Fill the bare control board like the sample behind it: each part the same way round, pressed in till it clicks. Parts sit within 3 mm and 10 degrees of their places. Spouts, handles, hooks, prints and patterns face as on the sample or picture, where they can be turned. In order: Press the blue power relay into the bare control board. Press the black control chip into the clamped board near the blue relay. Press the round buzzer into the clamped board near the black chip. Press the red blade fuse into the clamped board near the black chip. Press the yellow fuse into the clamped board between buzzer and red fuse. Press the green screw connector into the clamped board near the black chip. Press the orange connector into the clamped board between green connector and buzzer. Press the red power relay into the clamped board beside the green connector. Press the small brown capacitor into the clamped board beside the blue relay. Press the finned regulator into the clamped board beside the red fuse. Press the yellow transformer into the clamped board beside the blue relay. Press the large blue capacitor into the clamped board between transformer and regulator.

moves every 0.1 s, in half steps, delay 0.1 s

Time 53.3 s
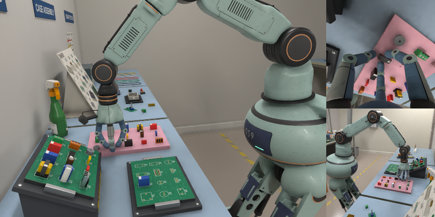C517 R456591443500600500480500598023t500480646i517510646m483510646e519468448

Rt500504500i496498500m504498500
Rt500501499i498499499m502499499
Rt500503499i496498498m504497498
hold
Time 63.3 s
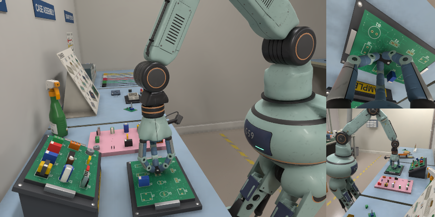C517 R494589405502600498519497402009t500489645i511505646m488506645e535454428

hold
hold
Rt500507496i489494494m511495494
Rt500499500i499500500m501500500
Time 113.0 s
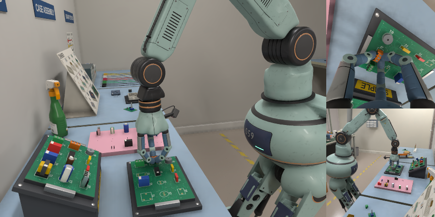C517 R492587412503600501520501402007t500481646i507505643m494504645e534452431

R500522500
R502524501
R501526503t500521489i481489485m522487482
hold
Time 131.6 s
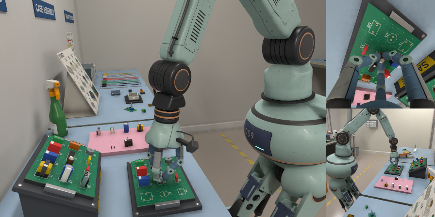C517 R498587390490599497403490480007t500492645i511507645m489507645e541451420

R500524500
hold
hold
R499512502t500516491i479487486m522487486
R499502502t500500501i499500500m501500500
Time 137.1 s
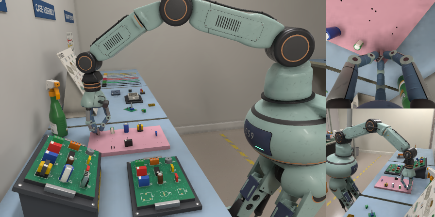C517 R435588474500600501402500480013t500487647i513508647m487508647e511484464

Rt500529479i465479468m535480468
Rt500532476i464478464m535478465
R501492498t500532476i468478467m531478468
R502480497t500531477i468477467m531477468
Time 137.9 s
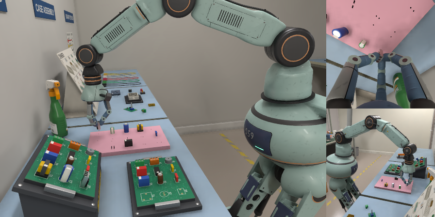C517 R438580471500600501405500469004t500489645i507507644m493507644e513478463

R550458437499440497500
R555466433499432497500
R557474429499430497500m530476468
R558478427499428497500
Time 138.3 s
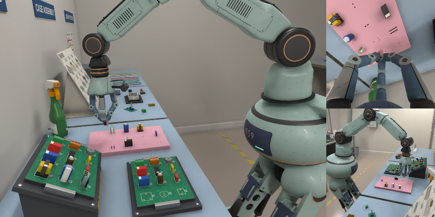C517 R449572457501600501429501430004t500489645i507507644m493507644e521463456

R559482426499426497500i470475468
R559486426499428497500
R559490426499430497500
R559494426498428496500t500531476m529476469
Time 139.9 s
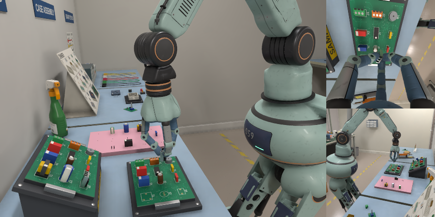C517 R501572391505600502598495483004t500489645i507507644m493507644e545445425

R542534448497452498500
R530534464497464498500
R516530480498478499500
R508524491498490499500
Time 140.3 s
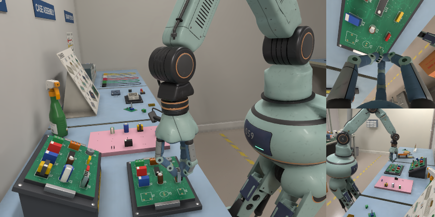C517 R509580381506600502598494517004t500489645i507506644m493507644e546449417

R502514497498496499500t500532475i473474470m526475472
R500504500
R500500500500500500500
hold
R500500500i474474471
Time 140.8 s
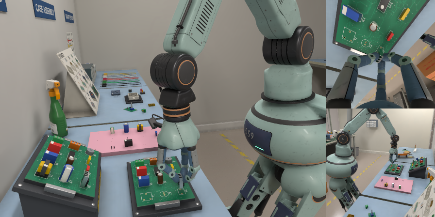C517 R509582380506600502598494520004t500489645i507506644m493506644e545451416

R500502500503500502500
R500504500504500505500
R500508500t500533475i474473471m525475473
R500510500502500501500
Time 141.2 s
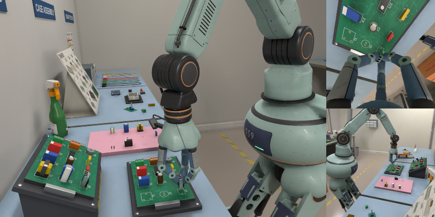C517 R509583380504600504598495520004t500489645i507506644m493506644e545451415

R499510502
R500510500
R500512500i475473472m524474474
R500512500
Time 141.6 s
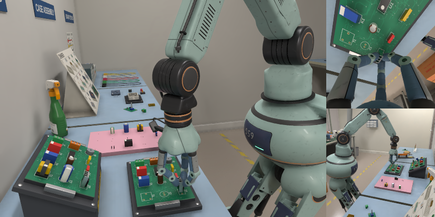C517 R509585380504600504598495520004t500489645i507506644m493506644e544452414

R500514500
R500514500
R499520502
R499524502t500532477i467479466m533479466
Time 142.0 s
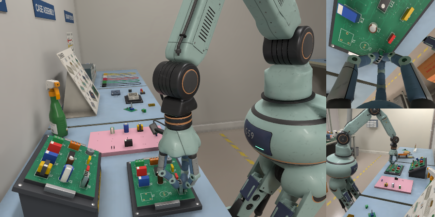C517 R509586380504600504598495520004t500488645i507506644m493506644e543453413

hold
R499524502
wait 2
R499512502t500517490i481488486m519488486
R499502502t500501500i499500500m501500500
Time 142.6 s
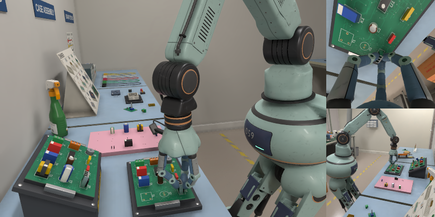C517 R509586380504600504598495520004t500488645i507506644m493506644e543453413

R499500502t500498500i502501500m498501500
R502498501t500496500i504502500m496502500
Rt500490499i511504500m490504500
R500494500t500487500i514505501m487505501
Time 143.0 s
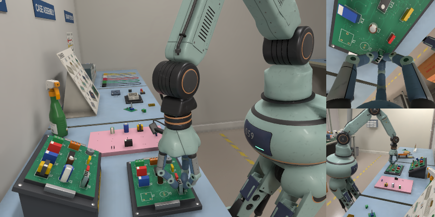C517 R509586380504600504598495520012t500484646i509508644m490508644e544453414

R499486502t500490501i511504502m489504502
R499478506t500496501
R492468521500506500500
R487462539500514500500
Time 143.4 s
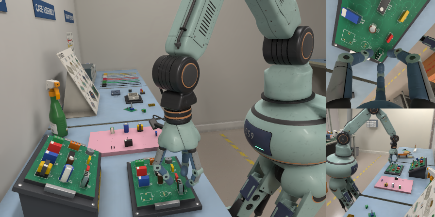C517 R509582382504600504598495519035t500474647i521513646m479513646e545451415

R478464561499524502500
R472468581501530503500i501500500
R468476595502536501500
R465484600502542501500
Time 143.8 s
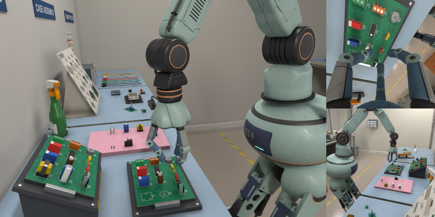C517 R504575396503600503600497500035t500474647i522513646m478513646e546445424

R465490604501546503500
R466494603502546504500
R466498603503544502500
R463500603502544501500
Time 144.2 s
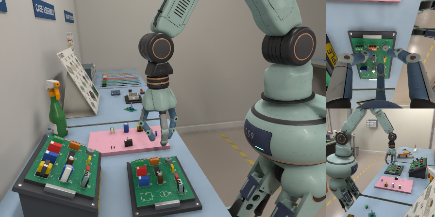C517 R497573419503600502594498466036t500474647i522513646m478513646e545441436

R463504603501546503500
R465506604501546503500
R466508603501544503500
R464510602501544503500
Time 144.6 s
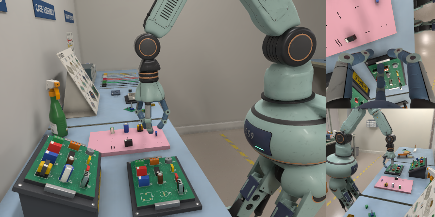C517 R489573441502600501577499437036t500474647i522513646m478513646e541442446

R463512603502546501500
R465516600502544501500
R467518597501544503500
R469520593501544503500
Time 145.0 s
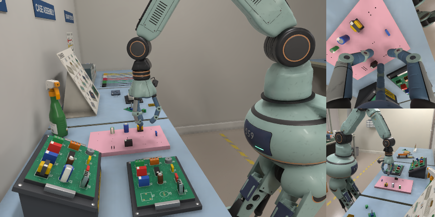C517 R481577464502600500551500414036t500474647i522513646m478513646e536445457

R474520580502540501500
R478520561502534501500
R485518542501526503500
R493518524501518503500
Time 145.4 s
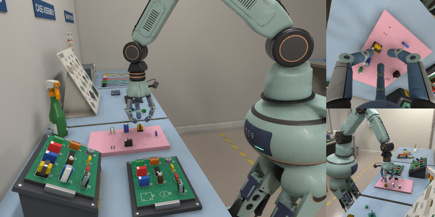C517 R476581480501600500525500403036t500474647i522513646m478513646e531451465

R497510510
hold
R500500500500500500500
hold
R500502500
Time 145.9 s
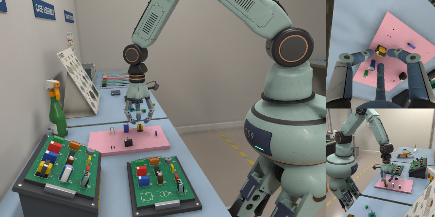C517 R475583482500600500519500402036t500474647i522513646m478513646e529453467

R501508498
R501516498
R501522498
R500524500
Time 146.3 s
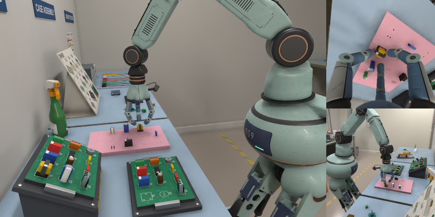C517 R476584482500600500519500402036t500474647i522513646m478513646e528454467

R500520500
R500514500
R500506500
hold
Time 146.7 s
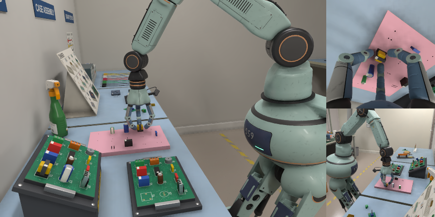C517 R476589482500600500519500402036t500474647i522513646m478513646e526456468

hold
Rt500505500i496498500m503498500
hold
Rt500505500i496498500m503498500
Rt500505500i496498500m503498500
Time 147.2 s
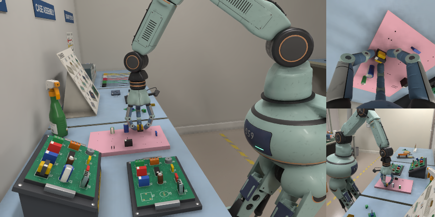C517 R476589482500600500519500402030t500477647i520512646m480512646e526456468

Rt500505500i496498500m503498500
Rt500500499i496498500m501499500
Rt500513494i485491492m515491492
Rt500525485i470483478m530483479
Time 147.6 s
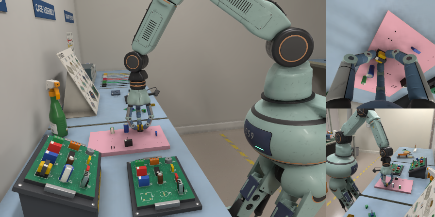C517 R476589482500600500519500402025t500480647i517510647m481511647e526456468

R500500500t500534477i462478464m539478465
R500492500t500532478i462479466m538479467
R500482496500502500500t500531480
R503468488500510500500t500530480
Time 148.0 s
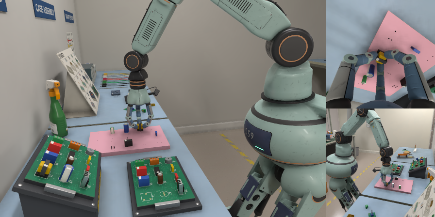C517 R476588482500600500519500402019t500484645i515509645m483509645e527456468

R503458479500522500500t500529481i463479467
R506452462500536500500
R507454444500548500500
R510460432501558498500
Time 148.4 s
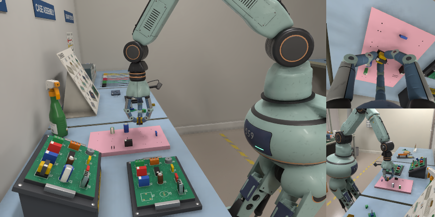C517 R477579475500600501498501400019t500484645i515509645m483509645e531450464

R510466423501568498500
R509472417500572500500
R512478415499574502500
R511482416499572502500
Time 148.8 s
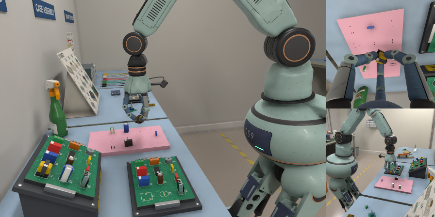C517 R479572458500600502450502413019t500484645i515509645m483509645e537445456

R511486414500572500500
R511492414500574500500
R512494412499574502500
R512496415499572502500
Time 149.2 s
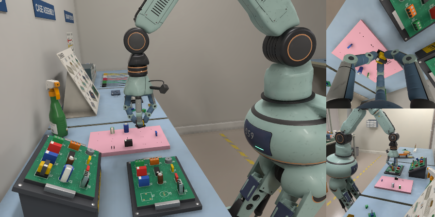C517 R481569439500600503412501452019t500484645i515509645m483509645e540443447

R511498414499574502500
R511500414499572502500
R511502414499572502500
R512506412499574502500
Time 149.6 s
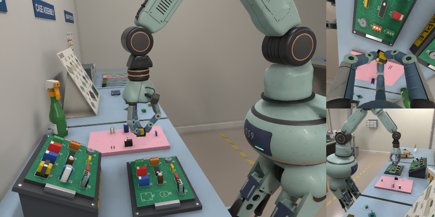C517 R483569420500600503400499504019t500484645i515509645m483509645e541443439

R511508414499574502500i462480466m538480467
R512510415499574502500
R511514416501572503500
R510518415501572503500
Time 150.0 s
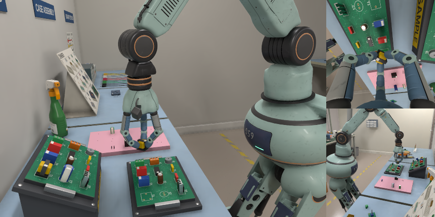C517 R486571402500600504418498557019t500484644i515509645m483509645e541446430

R511520416498572503500
R511526421498566503500
R510532427499560502500
R507534444499548502500
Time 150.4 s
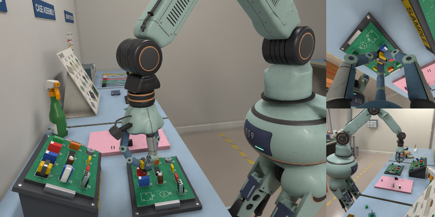C517 R488576384500600505456496590019t500484644i515509645m483509645e540453420

R505534459501536503500
R504528477499524502500
R502522489499512502500
R499512497499504502500t500528482m539481467
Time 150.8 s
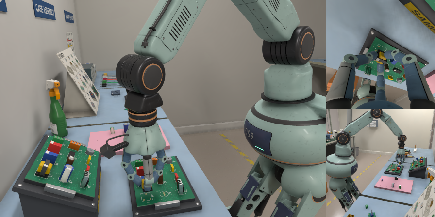C517 R489583376500600505479495598019t500484644i515509645m483509645e538459413

hold
hold
hold
R499500502503500499500
R497504501505500499500
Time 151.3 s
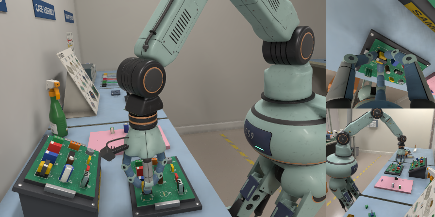C517 R489584376499600505480495598019t500484644i516509645m483510645e537460413

R498506499
R500508500
R500510500
R500510500
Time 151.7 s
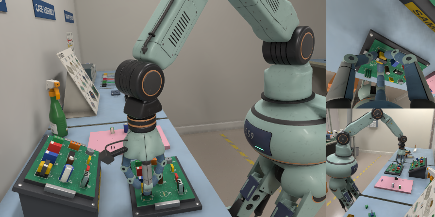C517 R488585376500600507480493598019t500484644i516509645m484510645e537462412

R500512500
R500514500
R500514500
R500516500
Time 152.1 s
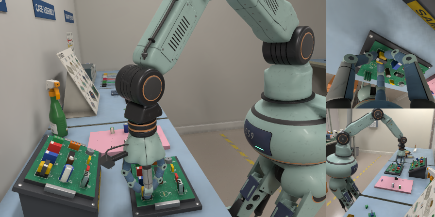C517 R488587376500600507480493598019t500484644i515509645m483510645e536463411

R500522500
R501524503t500529481i463479468m537478469
R501524503
hold
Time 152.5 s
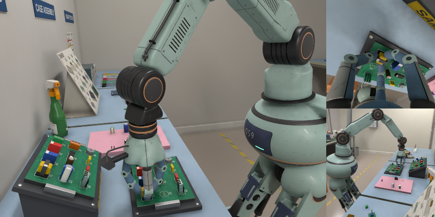C517 R488588376499600507480493598019t500485644i515509645m483510645e536464411

hold
R501512503t500516492i479488487m521488488
R501502503t500501500i499500500m501500500
R501500503t500498500i501501500m499501500
R499500502t500498500i501501500m498501500
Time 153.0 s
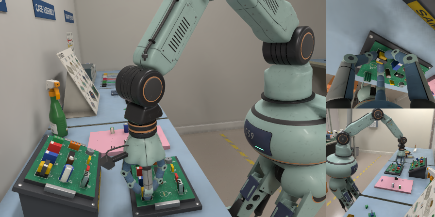C517 R488587376499600507480493598022t500483645i517510646m482510645e536463411

R499498502t500499499
R500496500
R501488503
R499478506500498500500
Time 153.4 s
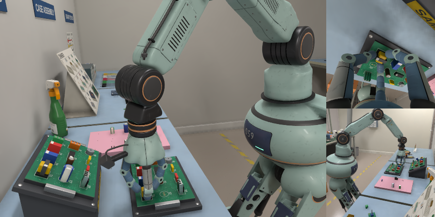C517 R488587376500600507480493598026t500481644i518510646m480511645e536463411

R495466520500494500500
R491460539498490499500t500503499m501500500
R483460564499486497500t500501500i501501500
R477466584499482497500t500497501i502501500m499501500
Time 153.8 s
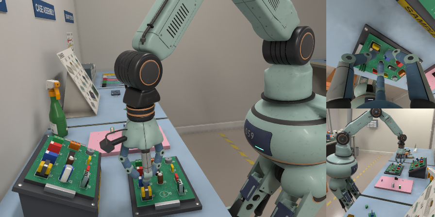C517 R487579382500600506474494596025t500481644i518511646m481511645e538458415

R475474594498476499500t500495502i503501501m498501501
R473480602498472499500i502501501
R471486606501470498500t500497501
R472492608501470498500
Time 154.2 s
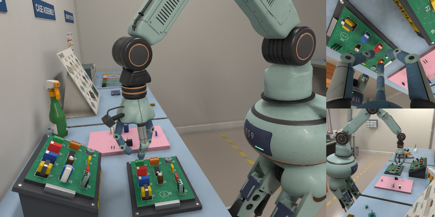C517 R481574403500600505457496590031t500477646i520512646m480512646e538451427

R472496604498470499500
R472498604498470499500i501500500
R474500605499470497500
R473504607501470498500
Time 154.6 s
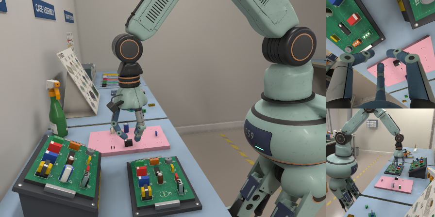C517 R476573426500600503438497578032t500476646i521512646m479512646e535448438

R470506607500470500500
R471508606498470499500
R472510604498470499500
R472512604500470500500
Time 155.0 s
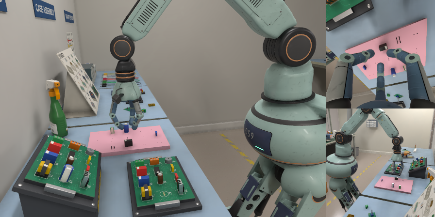C517 R470574450501600502422499562032t500476646i521512647m479512646e532450450

R474514601500470500500
R474516596500470500500
R478518582500472500500
R484518563499478502500
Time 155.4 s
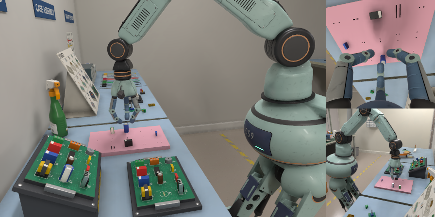C517 R464578471501600501410500543032t500476646i521512647m479512646e527455460

R490518541499484502500
R493516524500488500500
R496510511
hold
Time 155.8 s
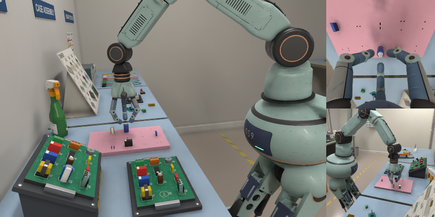C517 R462581479501600500405501532032t500476646i521512647m479512646e524459466

hold
hold
hold
R501512498
R504524498
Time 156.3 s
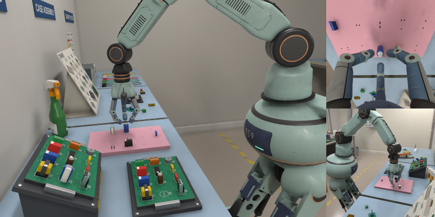C517 R462582479501600500405500532032t500476646i521512647m479512646e524459466

R503526499
R500522500
R498512499
hold
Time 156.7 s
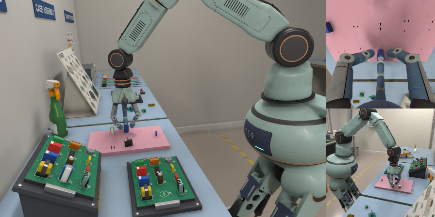C517 R462587479501600500405501532032t500476646i521512647m479512646e522462466

R500500500
hold
Rt500504500i496498500m504498500
hold
Ri496498500
Rt500504500i496498500m504498500
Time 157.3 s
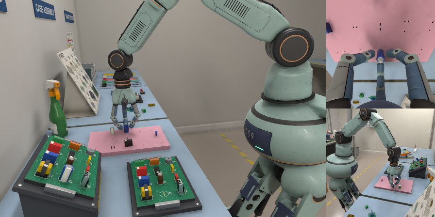C517 R462587479501600500405501532027t500479646i519511647m482511646e522462466

Ri496498500m504498500
Rt500504500i496498500m504498500
Rt500504500i496498500m504498500
Rt500504500i495497500m502499500
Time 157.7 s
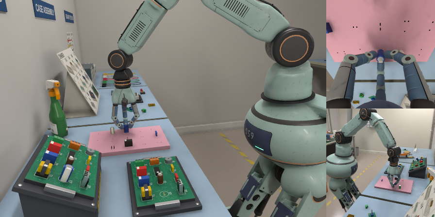C517 R462587479501600500405501532018t500483646i515508647m486509646e522462466

Rt500505498i492495496m508495496
Rt500517490i476486483m524486483
Rt500523485i470483475m530482476
Ri472484477
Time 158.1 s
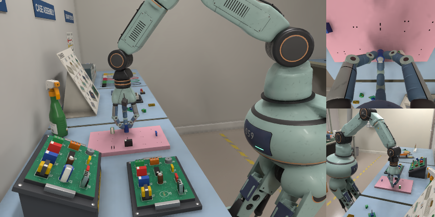C517 R462587479501600500405501532014t500485646i512507647m487507646e522462466

Rm528484478
R500492500
R501482498500498500500t500521487
R505470491500488500500
